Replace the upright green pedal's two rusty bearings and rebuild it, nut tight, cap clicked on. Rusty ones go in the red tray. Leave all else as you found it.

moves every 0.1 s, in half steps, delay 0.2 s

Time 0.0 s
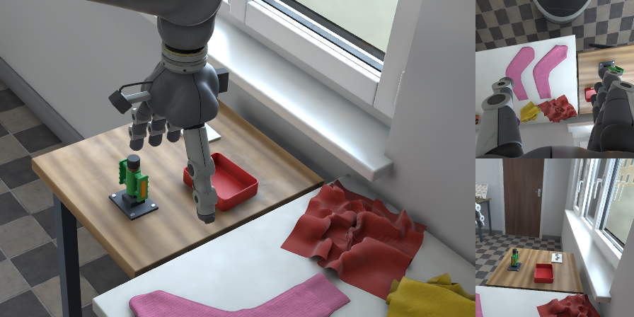C537 R494669467500600500454500589152t500408676i530590678m500590678r470590678e406577429

hold
B501500504
B504500513
B508500526
R499500503 B513500538
R499500503 B516501549
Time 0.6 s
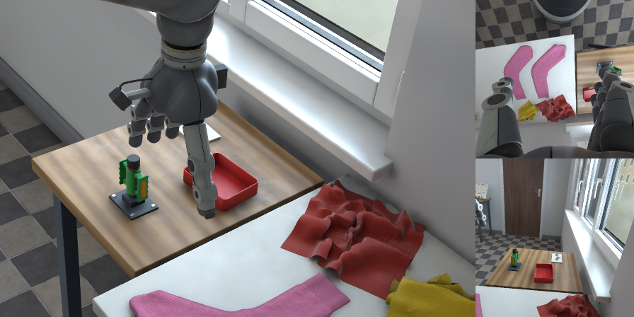C537 R494668472500600500451500587152t500408676i530590678m500590678r470590678e407577431

B519501559
R499500503 B521501565
B523501570
B524502574
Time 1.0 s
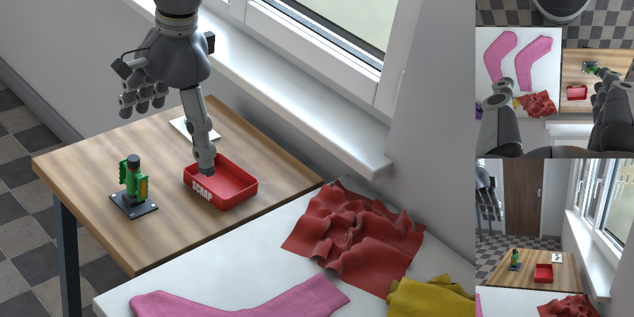C537 R488668497500600500437500577152t500408676i530590678m500590678r470590678e410577441

R498500501 B525502576
B525502573
B523502569
B521501564
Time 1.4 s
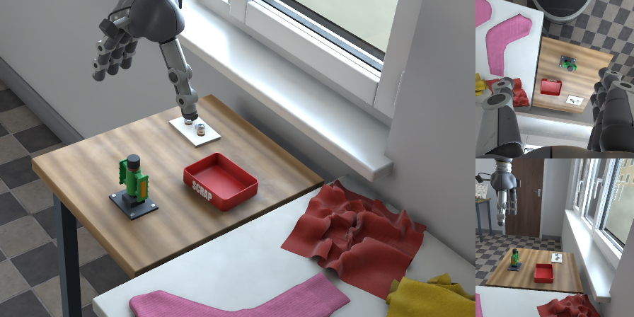C537 R475669529500600500421500561152t500408676i530590678m500590678r470590678e412577456

B518501556
B515501548
R502500498 B512501537
B508501524
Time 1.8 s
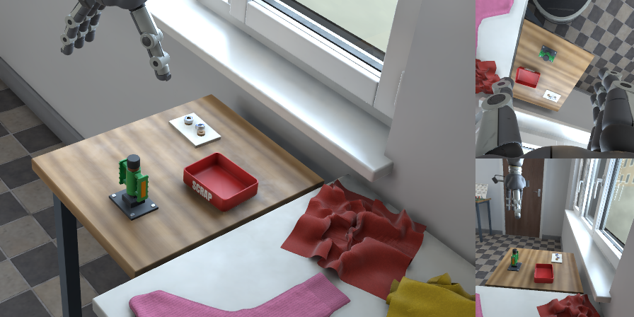C537 R460669550500600500411500546152t500408676i530590678m500590678r470590678e410577467

B504500511
R502498496
hold
hold
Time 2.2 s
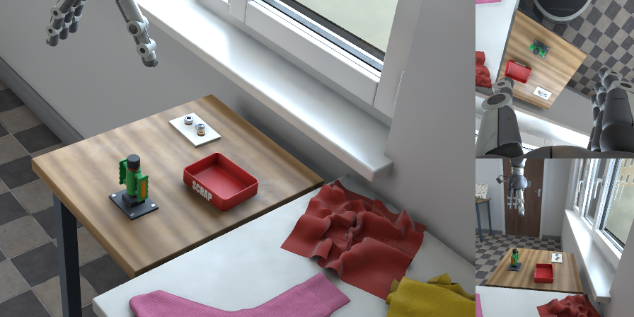C537 R456668555500600500409500542152t500408676i530590678m500590678r470590678e410577470

hold
Ri500501500r500501500
Ri500508497r500508497
Ri500517491r500517491
Ri500528483r500528483
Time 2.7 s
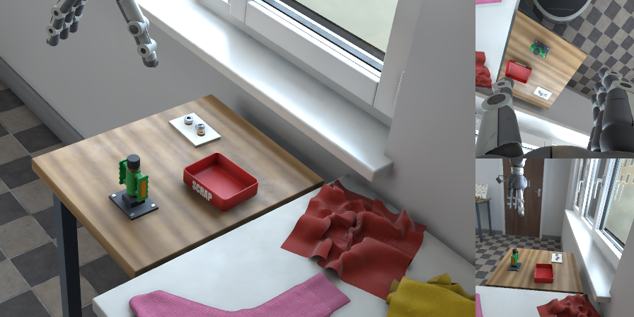C537 R456668555500600500409500542152t500408676i530592678m500590678r470592678e410577470

Ri500524485r500524485
Ri500518487r500518487
Ri500509493r500509493
hold
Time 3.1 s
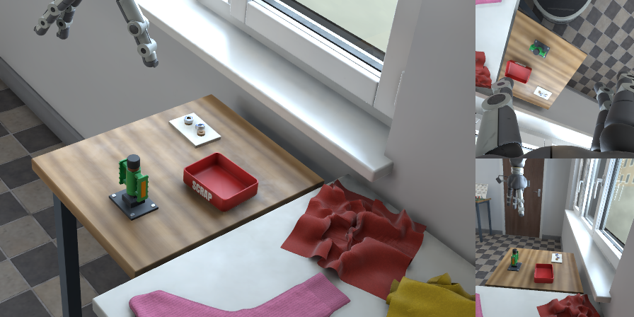C537 R456668555500600500409500542152t500407676i530620661m500590678r470620661e410577470

hold
R502506496500514500500t500506500m500494500
R504512494500532500500t500512500m500488500
R509520493500556500500t500511500m500489500
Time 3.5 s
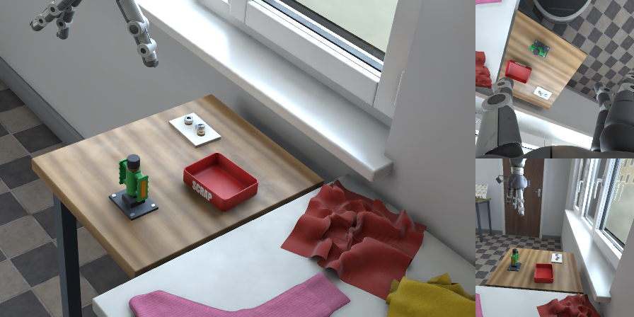C537 R456669554500600500411500546152t500409676i530623658m500589678r470623658e410577470

R511526489500576500500t500510499m500490499
R513528487500590500500t500508499m500489499
R511528487500596500500t500507500m500489500
R509528489500596500500t500506500m500488500
